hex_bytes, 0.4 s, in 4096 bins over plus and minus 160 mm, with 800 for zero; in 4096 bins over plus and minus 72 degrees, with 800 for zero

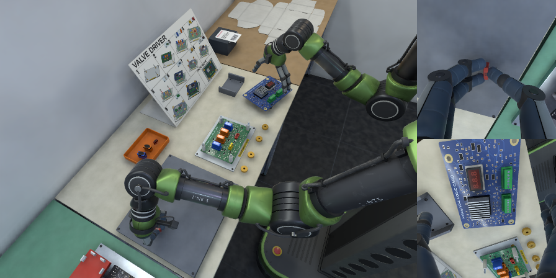R 219 679 778, 0 100 -1, 67 -1 -75, 126, tips 0 -84 140, 12 83 142, -12 83 142. L -186 736 207, 2 100 8, -28 8 -96, 1, tips 0 9 144, 12 -9 146, -12 -8 146. Base. Camera 766, -4 81 58, 100 5 0

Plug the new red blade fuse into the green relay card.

8008008008008008000008008008008008008008008008008077F8795800800800FEF80081A80D8007F480D8007F480C800800800
